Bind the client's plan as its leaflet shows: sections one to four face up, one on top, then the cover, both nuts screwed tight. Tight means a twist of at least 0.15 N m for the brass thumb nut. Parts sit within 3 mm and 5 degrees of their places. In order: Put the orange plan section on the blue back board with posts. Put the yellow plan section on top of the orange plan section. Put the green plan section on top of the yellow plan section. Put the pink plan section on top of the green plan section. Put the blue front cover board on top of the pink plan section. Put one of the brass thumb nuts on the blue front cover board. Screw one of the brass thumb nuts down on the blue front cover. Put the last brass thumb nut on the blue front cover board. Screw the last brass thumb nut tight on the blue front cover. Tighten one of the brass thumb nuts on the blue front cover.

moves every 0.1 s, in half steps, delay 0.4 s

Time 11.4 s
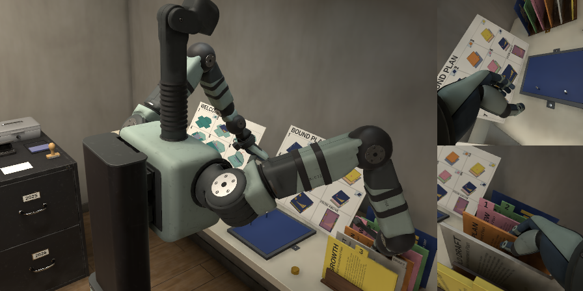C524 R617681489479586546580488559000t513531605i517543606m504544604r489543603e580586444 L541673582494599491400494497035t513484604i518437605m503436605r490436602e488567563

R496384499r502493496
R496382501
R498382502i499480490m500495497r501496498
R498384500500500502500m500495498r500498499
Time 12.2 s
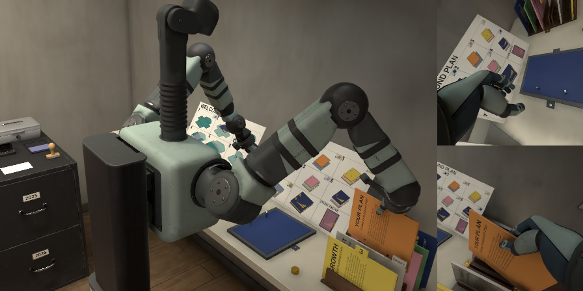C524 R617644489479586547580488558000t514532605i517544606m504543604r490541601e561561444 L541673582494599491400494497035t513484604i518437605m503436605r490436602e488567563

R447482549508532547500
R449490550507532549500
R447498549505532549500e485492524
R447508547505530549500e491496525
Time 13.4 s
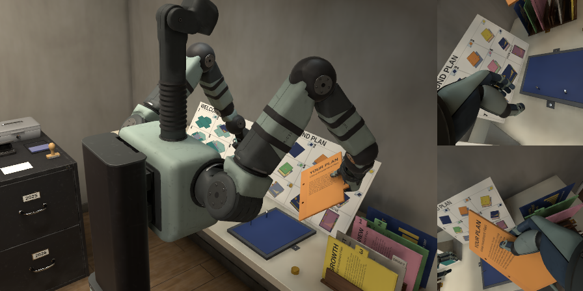C524 R589645519455539580574566509000t514532605i517544606m504543605r489541602e553556456 L541673582494599491400494497035t513484604i518437605m503436605r490436602e488567564

R443596549506532547500
R441594548507532549500e547600557
R445590545506528545500
R452582542505524537500
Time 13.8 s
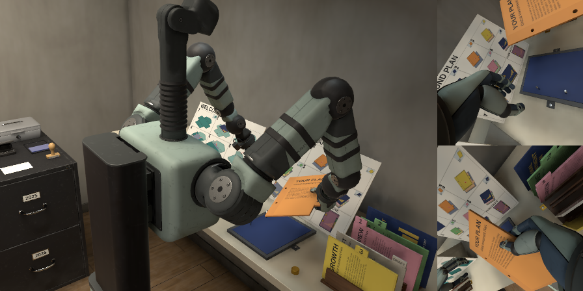C524 R578665530464520591547588499000t513532605i517544606m504543605r489542602e566570465 L541673582494599491400494497035t513484604i518437605m503436605r490436602e488567563

R463566533503516523500
R473550523
R484530512
R491512505500500500500
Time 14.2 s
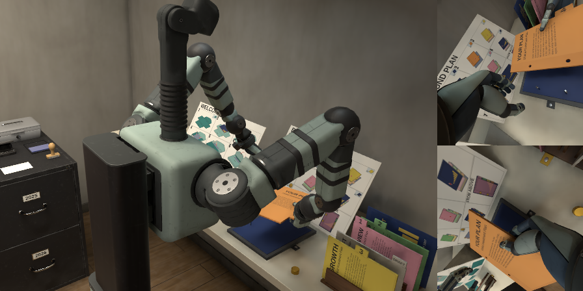C524 R568684541480506598517599497000t513532605i517544606m504543605r489542602e574590476 L541673582494599491400494497035t513484604i518437605m503436605r490436602e488567563

Rt501531484m500495498
hold
hold
hold
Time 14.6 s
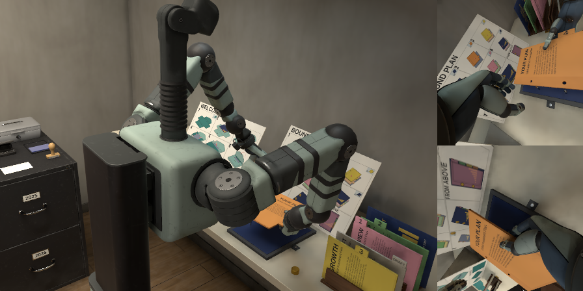C524 R564691544483505598513599497000t513532605i517544606m504543605r489542602e575598480 L541673582494599491400494497035t513484604i518437605m503436605r490436602e488567563

hold
R502498498
R502500498
R502500498502500500500
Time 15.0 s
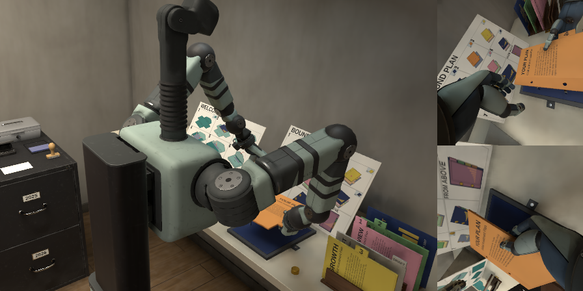C524 R564691544483505598513599497000t513532605i517544606m504543605r489542602e575598480 L541673582494599491400494497035t513484604i518437605m503436605r490436602e488567563

hold
R498498498
hold
R496500497498500498500
R496506499493502493500
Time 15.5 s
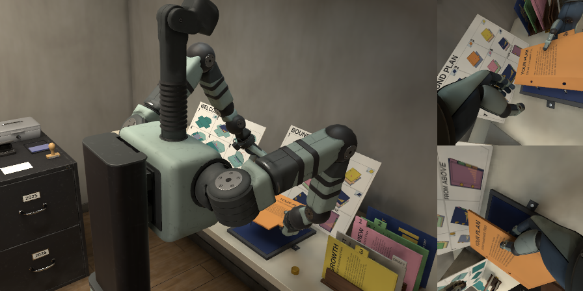C524 R565692544483505598513599498000t513532605i517544606m504543605r489542602e575599479 L541673582494599491400494497035t513484604i518437605m503436605r490436602e488567563

R494510501491502491500
R494510501489502488500
R494510499489502488500
R494510499489502488500
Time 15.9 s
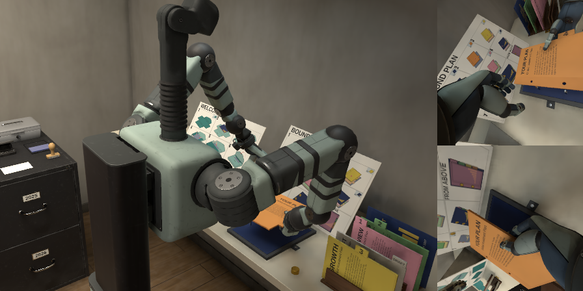C524 R565692544483506598514599496000t513532605i517544606m504543605r489542602e574598481 L541673582494599491400494497035t513484604i518437605m503436605r490436602e488567563

R494508499493502493500
hold
R498500498
hold
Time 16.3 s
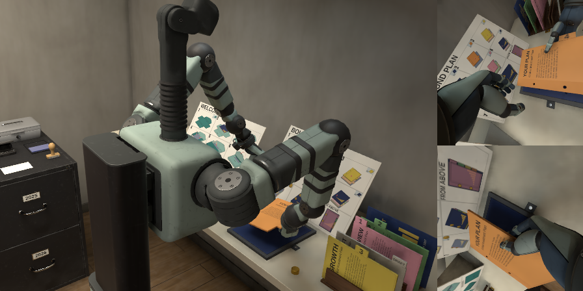C524 R564695545485515598521597489000t513532605i517544606m504543605r489542602e571596485 L541673582494599491400494497035t513484604i518437605m503436605r490436602e488567563

hold
hold
R500502500
R500506500
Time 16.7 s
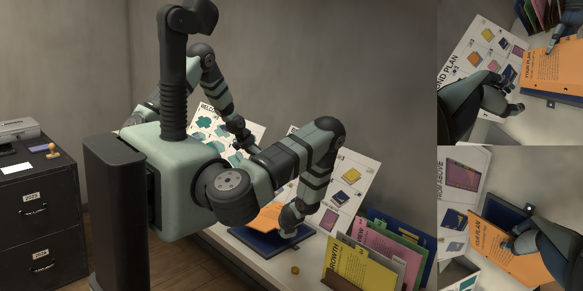C524 R563696545486518597523596486000t513532605i517544606m504543605r489542602e570596486 L541673582494599491400494497035t513484604i518437605m503436605r490436602e488567563

R500510500
R498510498
R498512498498500498500
R498514500
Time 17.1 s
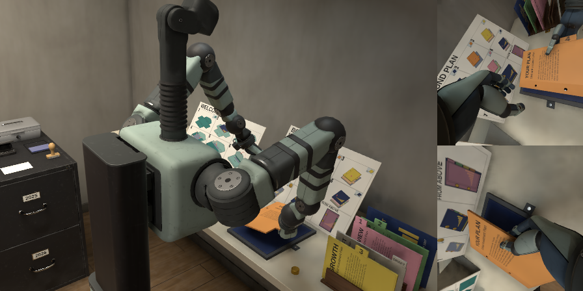C524 R564697545486518597523596486000t513532605i517544606m504543605r489542602e570596487 L541673582494599491400494497035t513484604i518437605m503436605r490436602e488567563

R498516502496500497500
R498518500496500497500
hold
R498502498
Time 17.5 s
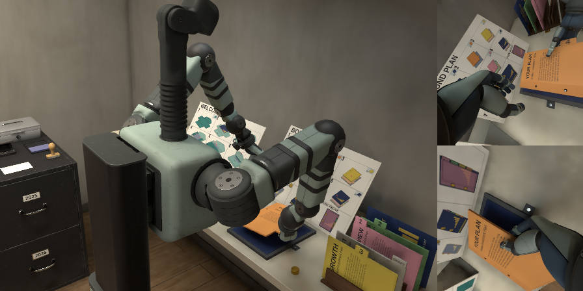C524 R564699545486518597524596485000t513532605i517544606m504543605r489542602e570599488 L541673582494599491400494497035t513484604i518437605m503436605r490436602e488567563

hold
hold
R498498498501502508500t500516494i500489496m500498499r501498499
R498498500502504516500t499500500i500499500m500499500r500499500
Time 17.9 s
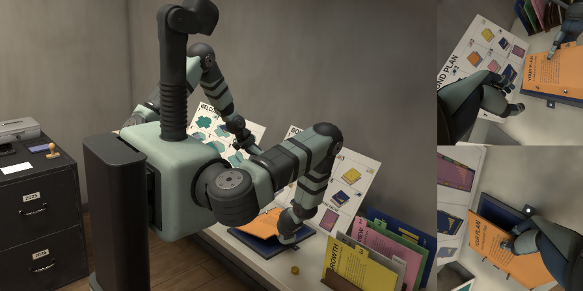C524 R563702545486520597525595484000t513532605i517544606m504543605r489542602e569600489 L541673582494599491400494497035t513484604i518437605m503436605r490436602e488567563

R500496500503504523500t500499500i499501500m500501500r500501500
R500496498503504523500
R501496496499504522500t500501499i500502500m500501500r500501499
R499498496495504520500t500501499i500502500m500501500r500500499
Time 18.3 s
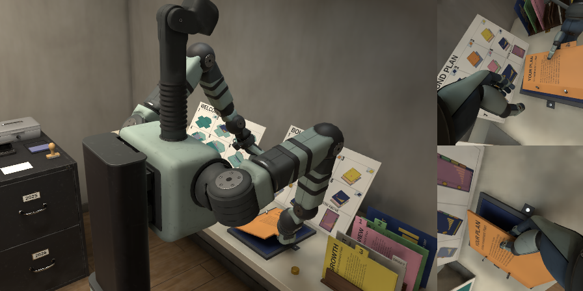C524 R563702545487519597520597484001t513530605i518544606m504544605r489543602e571601488 L541673582494599491400494497035t513484604i518437605m503436605r490436602e488567563

R501500496483502510500t500497499i500505500m500505499r500504499
R501502494470500500500t501494499i500509499m500509499r500508499e463460531
R503502496461500493500t501493500m500509500r501508499
R503504494459500492500t500497500i501506500m500505501r501509499
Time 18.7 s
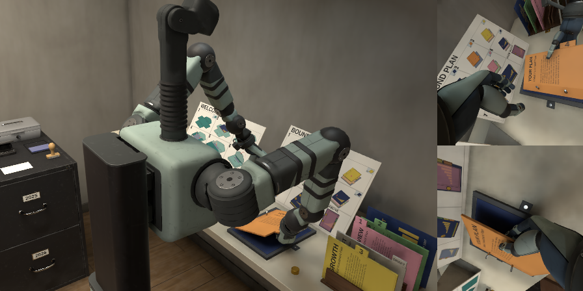C524 R563702545487517598504598483005t512528605i517546606m504546606r489546603e573601484 L541673582494599491400494497035t513484604i518437605m503436605r490436602e488567563

R505506495461500493500
R507506493461500493500t500501500
R507506493461500493500
R507506491461500493500e475500521
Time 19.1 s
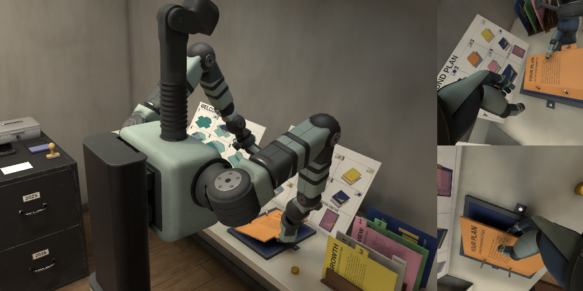C524 R564703544487541590506591459019t513523604i517554605m504555605r490556602e564593491 L541673582494599491400494497035t513484604i518437605m503436605r490436602e488567563

R515508482462500495500r500499501e488508515
R524506471466500495500t500501500r500498501e495508507
R534492458471496492500m499503500r500497501e500496498
R539472449479488489500m499504501r500497500
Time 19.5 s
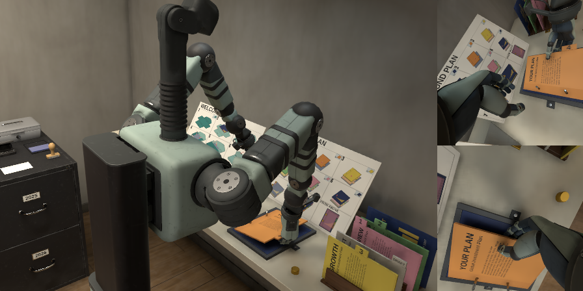C524 R566705543490565575509576436018t513523605i518555606m504553605r490559601e556590497 L541673582494599491400494497035t513484604i518437605m503436605r490436602e488567563

R538432443493474481500m500502500r500497500
R532398440502460474500
R530378442506452471500
R528380441506450473500m500499500
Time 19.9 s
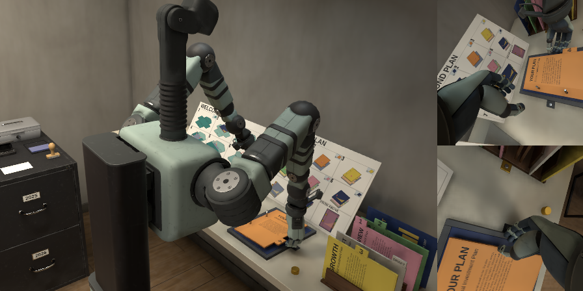C524 R572704535491580560515560422018t513524604i518555606m503555605r490557602e556588497 L541673582494599491400494497035t513484604i518437605m503436605r490436602e488566564

R530392442506450473500
R532406444506450473500
R532420442508448471500e473446432
R530438444508448473500e485462435
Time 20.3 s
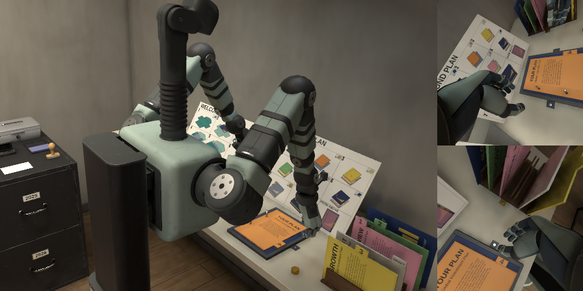C524 R579681522488581558550555434019t513524604i518555606m503555605r490555602e547567486 L540673582494599491400494497035t513484604i518437605m503436605r490436602e488566564

R528460443506448473500e506476442
R530476444506448471500e531488438
R530490444508450471500e553500424
R530496442508448471500e565510406
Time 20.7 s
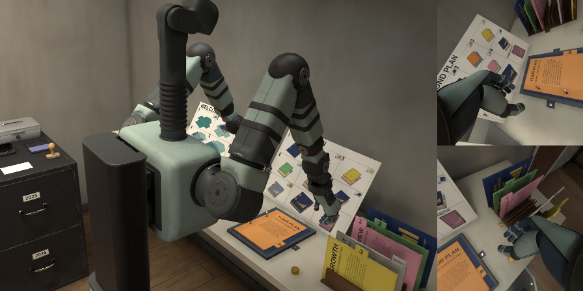C524 R585664510484581557580544460018t513524604i518555606m503554605r490555602e540554472 L541673582494599491400494497035t513484604i518437605m503436605r490436602e488567564

R530500442508448473500
R530500442508448471500
R528500443506448471500
R528502445506448471500
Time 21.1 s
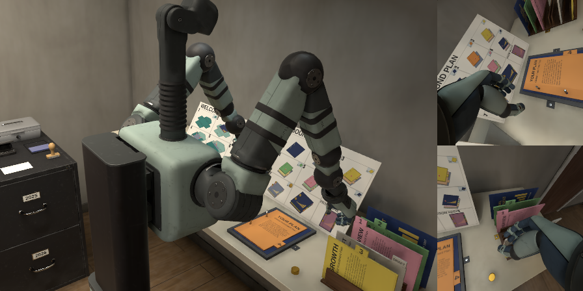C524 R591661498481582554596526495018t513524604i518555606m503554605r490555602e549553456 L541673582494599491400494497035t513484604i518437605m503436605r490436602e488567564

R528504445508448471500e535542434
R528508445508450471500e535542462
R522530459505462476500
R514556472504472484500
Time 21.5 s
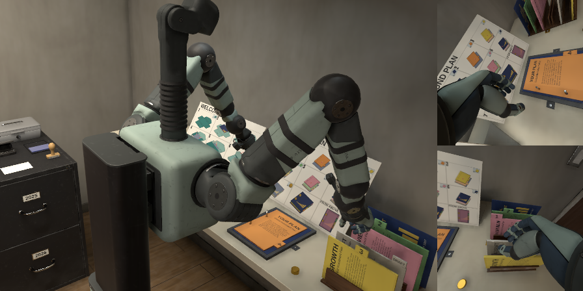C524 R597662486479584550595506531018t513524604i518555606m503554605r490555602e559560431 L541673581494599491400494497035t513484604i518437605m503436605r490436602e488567564

R506566487501486492500
R501564496
R496552501
R496540501
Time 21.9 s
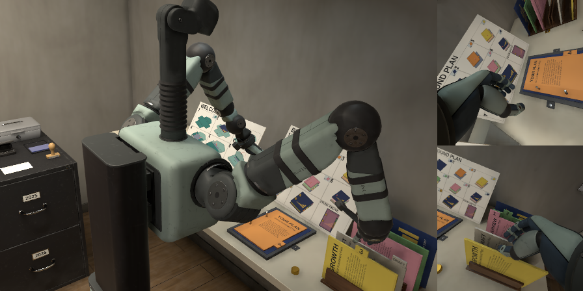C524 R602668477479585547582489557018t513524604i518555606m503554605r490555602e567571423 L541673582494599491400494497035t513484604i518437605m503436605r490436602e488567564

R496522499
R498508500
Rm500501500
hold
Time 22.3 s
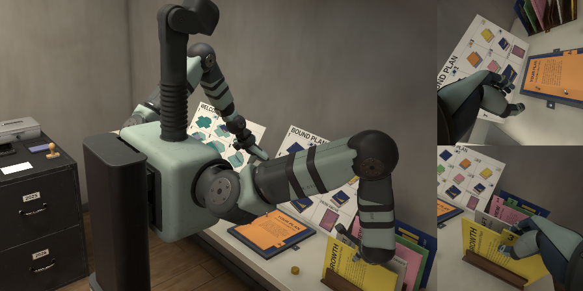C524 R602680476479586547580488558018t513524604i518555606m503554605r490555602e574581421 L541673582494599491400494497035t513484604i518437605m503436605r490436602e488567564

hold
hold
R496498501
R495498503
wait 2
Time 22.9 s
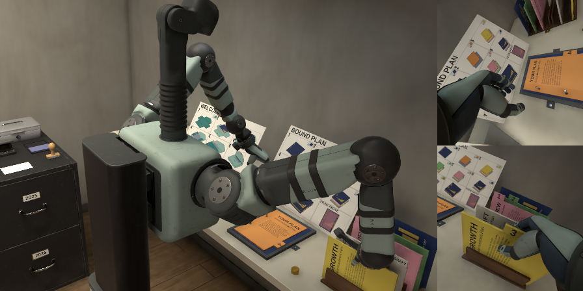C524 R602681476479586547580488558018t513524605i518555606m503554605r490555602e575582421 L541673582494599491400494497035t513484604i518437605m503436605r490436602e488567564

Rm500502501
hold
Rt500504500i500495500m500497500r500496500
Rt500505500i500494500m500494500r500495500
Rt500505500i500493500r500495500
R498498500t500505500i500493500m500494500r500495500
Rt500505500i500493500m500494500r500495500
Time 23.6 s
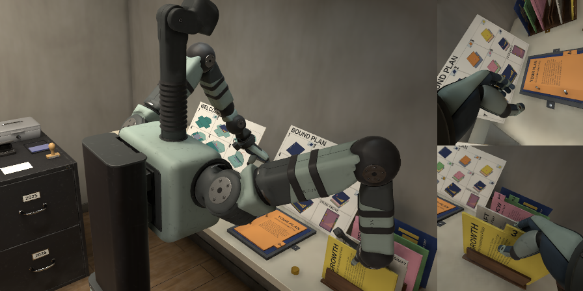C524 R602681476479586547581488558018t513524605i518555606m503555606r490555602e575582421 L541673581494599491400494497035t513484604i518437605m503436605r490436602e488567564

Rt500505500i500494499m500494499r500494500
Rt500501499m500499499r500494500
Rt501513495i499492496m500497498r500493500
Rt503524489i498487494m501495497r500496498
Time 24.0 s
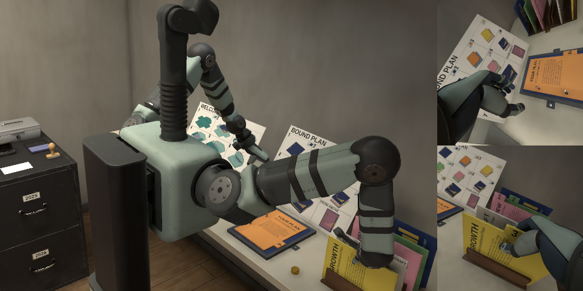C524 R602681476479586547580488558005t513530605i518547606m503548606r490549602e575582422 L541673582494599491400494497035t513484604i518437605m503436605r490436602e488567564

Rt504531484i498484492m501492496r501494497
Rr501493497
Ri501483492r501494497
hold
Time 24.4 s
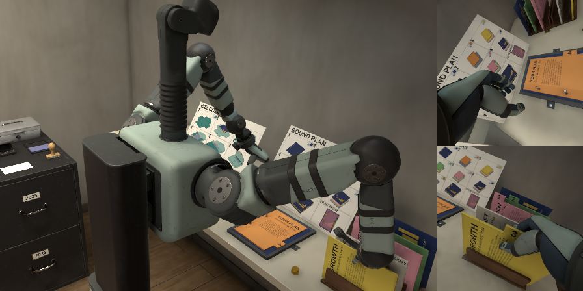C524 R602681476479586547580488558001t513530605i518544605m503545605r489544604e575582422 L541673582494599491400494497035t513484604i518437605m503436605r490436602e488567564

R496496499r502493497
hold
hold
R498488502
